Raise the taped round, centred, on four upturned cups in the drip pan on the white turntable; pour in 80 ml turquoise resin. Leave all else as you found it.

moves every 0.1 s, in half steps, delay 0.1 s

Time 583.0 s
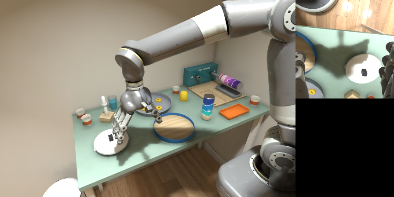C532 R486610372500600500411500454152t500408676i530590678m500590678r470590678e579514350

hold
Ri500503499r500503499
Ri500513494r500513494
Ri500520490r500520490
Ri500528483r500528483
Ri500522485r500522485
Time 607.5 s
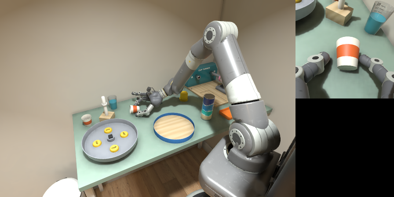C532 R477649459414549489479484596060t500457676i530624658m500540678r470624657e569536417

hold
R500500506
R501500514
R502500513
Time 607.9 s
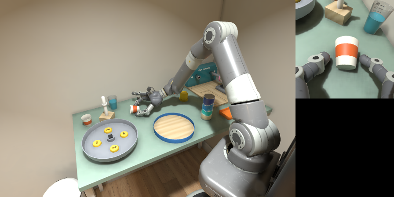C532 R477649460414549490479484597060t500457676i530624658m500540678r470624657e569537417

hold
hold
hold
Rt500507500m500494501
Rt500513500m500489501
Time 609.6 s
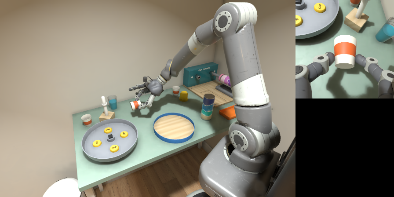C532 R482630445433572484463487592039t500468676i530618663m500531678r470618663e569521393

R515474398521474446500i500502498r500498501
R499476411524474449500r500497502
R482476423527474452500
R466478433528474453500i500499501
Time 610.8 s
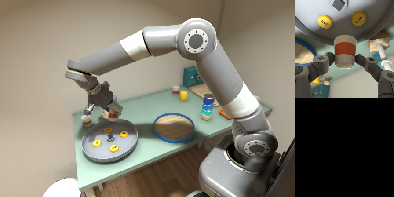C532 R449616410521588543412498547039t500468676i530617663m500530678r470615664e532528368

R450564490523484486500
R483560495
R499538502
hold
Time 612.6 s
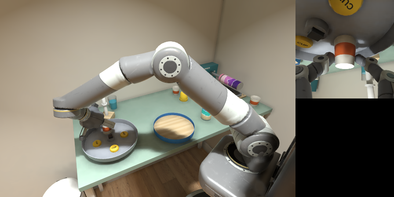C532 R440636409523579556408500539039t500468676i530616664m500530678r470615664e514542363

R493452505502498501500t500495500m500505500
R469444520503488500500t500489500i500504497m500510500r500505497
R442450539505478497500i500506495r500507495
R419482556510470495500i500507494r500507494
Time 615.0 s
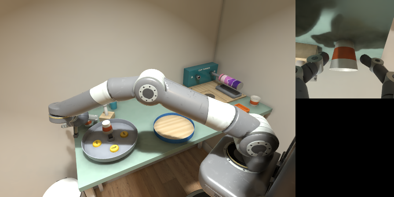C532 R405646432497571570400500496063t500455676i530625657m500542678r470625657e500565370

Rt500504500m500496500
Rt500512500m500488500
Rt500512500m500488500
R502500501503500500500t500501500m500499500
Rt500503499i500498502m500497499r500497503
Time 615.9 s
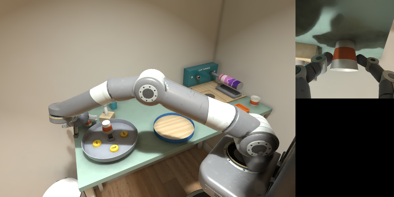C532 R405645432497570571400500496045t500464675i530622660m500532678r470619661e500565370

R500418500i500496503r500497502
R503394500i500498501
R512382495497502500500r500499500
R529388491493502502500r500499500
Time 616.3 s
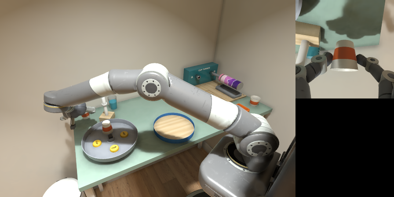C532 R405629432497570571400500496044t500464675i530615665m500532678r470616664e503559368

R563420483486506501500
R593458476479508503500e579408513
R610482469475510504500e595406517
R618494468473510503500e601412512
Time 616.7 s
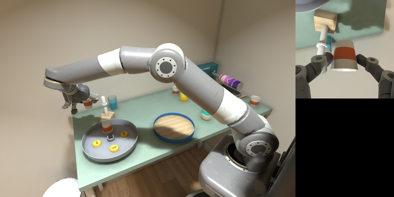C532 R418611428498577564400497499044t500464675i530613666m500532678r470615664e516541369

R624500474472512505500e606422510
R625502485468512506500
R625502509465512507500
R623502536464514508500
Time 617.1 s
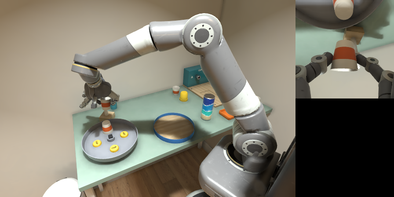C532 R445611422498588547400493507044t500464675i530613667m500532678r470615664e540523371

R608504565464514511500
R592502589465512512500t500502500i500506495r500501500
R575502609468510509500
R562504621471508509500
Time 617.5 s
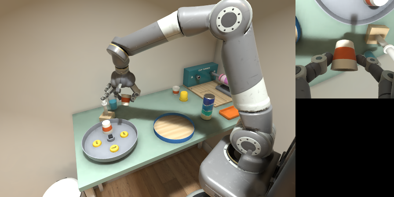C532 R468611434493597524402488518044t500465675i530613666m500532678r470615664e557517375

R555506623472508510500
R552510620474508512500
R543538602479506511500m500497499
R532576579485506508500
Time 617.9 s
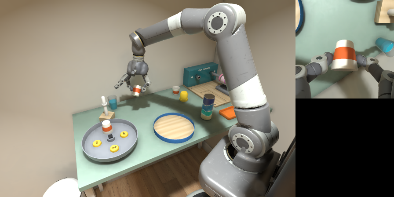C532 R481612460486599503405486526043t500465676i530614666m500532678r470616664e559522390

R517604544
R507614517
R501600498502500501500
R500576497
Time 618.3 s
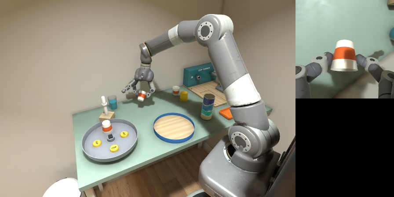C532 R485633471483598496406485530043t500465676i530614666m500531678r470616664e557530403

R502550504
R504532511
R507524517
R507520519
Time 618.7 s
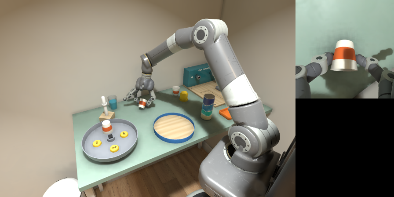C532 R485645472482598496406484530042t500465676i530614666m500531677r470616664e555533407

R502512513t500502500m500499500
R502504504
hold
Rm500498500
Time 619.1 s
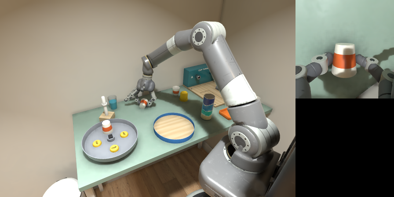C532 R486648475482598497406484530042t500466676i530614666m500531678r470616664e555535410

Ri500505496
R498498499i500502499m500499500
Rt500499500i500501500m500501500
R500498500t500498500m500502500
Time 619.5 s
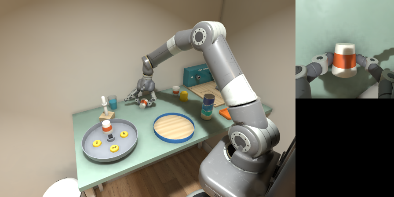C532 R486648475482598497406484530042t500466676i530616665m500531678r470616664e555535410

R500496500t500496500i500499501m500503500
R500498500508502497500t500495500m500504500
R500500497519504493500t500493500i500504497m500507500r500504497
R497500492533506489500i500507494r500506495
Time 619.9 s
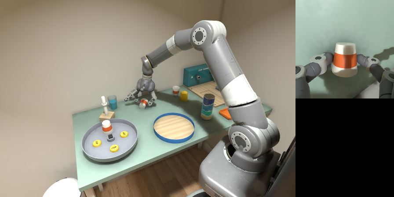C532 R486648475484599501406484530049t500462676i530615666m500535678r470616664e555534408

R498500490543506484500i500507494r500507494
R496500489546506484500i500505495m500502500e466474430
R495500490544508486500i500505496r500504497e468482437
R498502490544508486500e461490442
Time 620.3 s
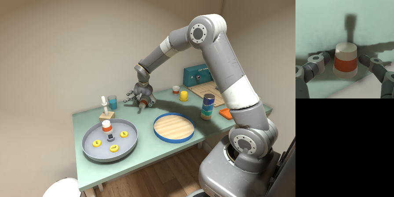C532 R486648474494595531406484530058t500458676i530618662m500540678r470623658e549528395

R495504488544506486500e454498446
R493504486544506486500i500505496e449506449
R493506486542506486500e440516447
R495506488537506488500e437522450
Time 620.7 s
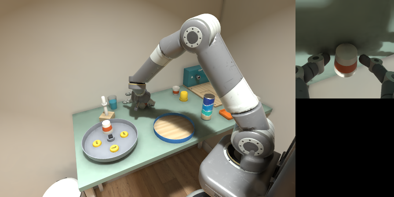C532 R486648472505580559406484530059t500458676i530623659m500540678r470625657e540527384

R495506490533506489500
R497504495522504493500
R497502497511502496500t500499500
hold
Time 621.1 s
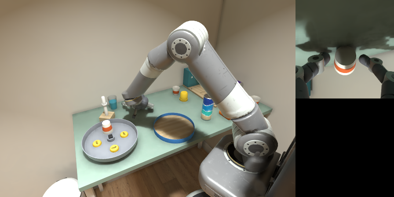C532 R485649470512567574406484530059t500458676i530625657m500540678r470625657e529531375

R502500501
Rt500500501m500499500
R498500499t500509500m500491500
R494500498t500512500m500488500
R493500499t500512500m500489500
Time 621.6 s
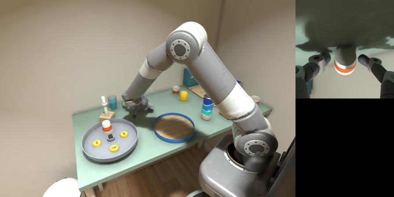C532 R484649470513566574406484530051t500461676i530625657m500536678r470625657e528532375

Rt500503500i500498502m500497500r500499501
Rt500501499i500496503m500498499r500497502
Ri500496504r500496503
R500484500t500503499i500496503m500496499r500497503
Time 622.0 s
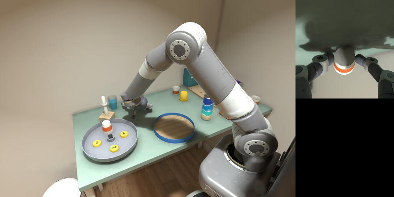C532 R484649470513566574406484530041t500466676i530622660m500530678r470622659e528532375

R501460498i500495504r500495504
R499434480490496502500i500496503r500495504
R493418451476492506500i500497502r500497503
R491426420461490508500r500498501
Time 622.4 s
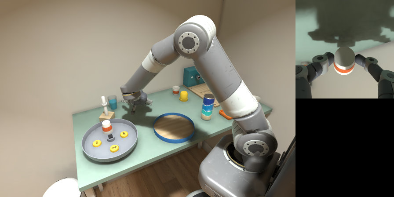C532 R483638467510570571405485529039t500467675i530617663m500530678r470617663e534528373

R486450395447486509500
R478466385441484509500
R474470381438484510500
R464472383435484510500
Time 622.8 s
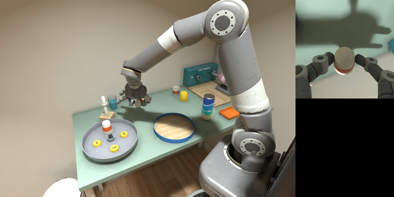C532 R480628443499591541404488524039t500467675i530616664m500530678r470615664e553517371

R453474387432484507500
R438476395431484506500
R424476401431486506500
R413478411432486504500
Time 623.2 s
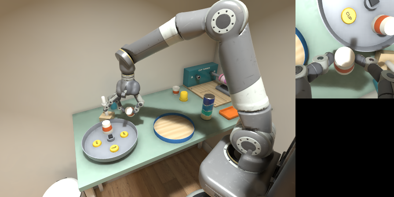C532 R468622418492599493402493516039t500467675i530616664m500530678r470615664e555518376

R404480418432488504500
R399482427434490503500
R397484433436490503500e399596560
R404504440443490501500e396604542
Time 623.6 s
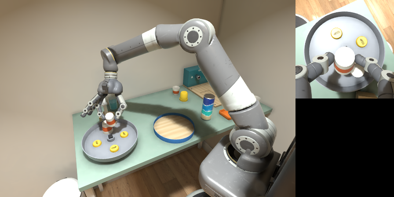C532 R447617400493585447400497509039t500467675i530616664m500529678r470616664e540531391

R415540442450492499500e408612541
R442562463463496500500
R474566485
R495546496
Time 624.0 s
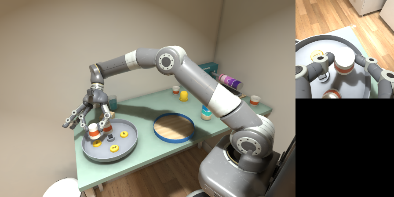C532 R432625390498565424400500504039t500468675i530616664m500529678r470616664e521553400

R503522500
hold
hold
hold
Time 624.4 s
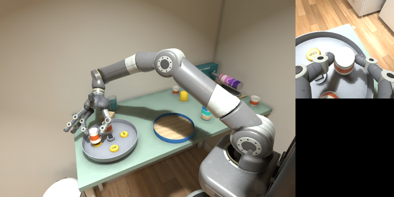C532 R432630389497565424400500504038t500468675i530616664m500529678r470616664e519556401

R500514500
R500528500
R501532498501502498500
R501528498
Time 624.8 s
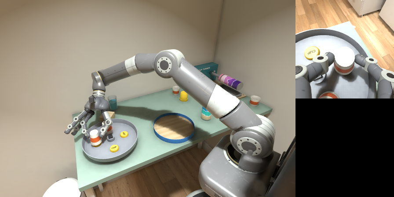C532 R432634389497565424400500505038t500468675i530616664m500529678r470616664e519557401

R500516500500500500500
hold
hold
hold
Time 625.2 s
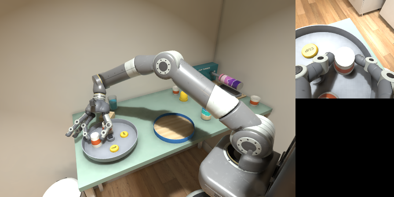C532 R432637389497565424400500505038t500468675i530616664m500529678r470616664e518558402

hold
R500498500
Rt500501500m500499500
R500496500t500499500m500501500
R500492500t500498500m500502500
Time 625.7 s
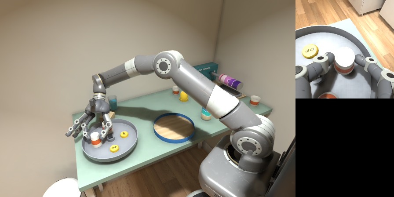C532 R432636389496565424400500505038t500468675i530616664m500529678r470616664e518558402

R500474500t500496500m500504500
R506452502t500495500m500505500
R531438519507500501500t500490500i500504497m500511500r500504497
R559438539514498499500i500506495r500507495
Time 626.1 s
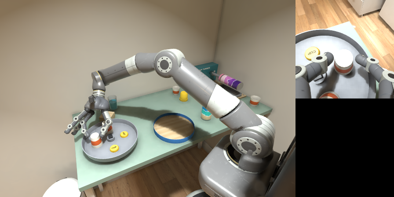C532 R432631390496565424400500505045t500464676i530616664m500533678r470616664e520555401

R584460556520498499500t500493500i500507495r500507495
R599490566523498499500i500505496r500505496
R607502570524496497500i500503498
R608504571524496497500
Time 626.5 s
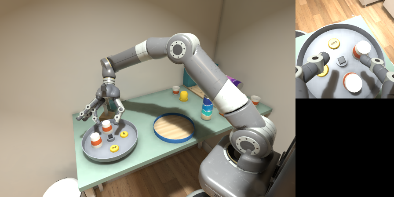C532 R449622401496575434400499505062t500456676i530624658m500542678r470623658e533540399

R607506570524496497500i500502498r500501499
R605506571525496498500
R604504576525498498500
R601504579525498498500e542468476
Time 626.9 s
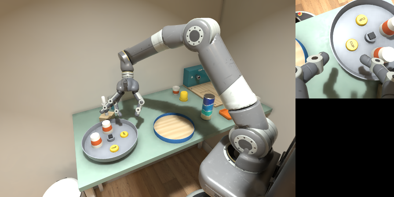C532 R473624417498586448400499503063t500456676i530624657m500542678r470624657e546529395

R596506582525496498500
R592508583527496497500
R591508591527498497500
R587506592525498498500
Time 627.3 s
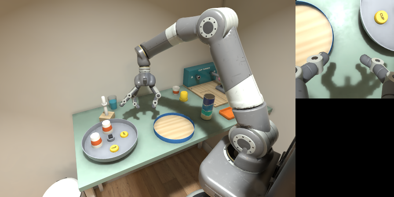C532 R494625435499594466400499501063t500456676i530625657m500542678r470624657e556523390

R581506595525498498500
R577506597525498498500
R574506600525498498500
R569506603527498500500
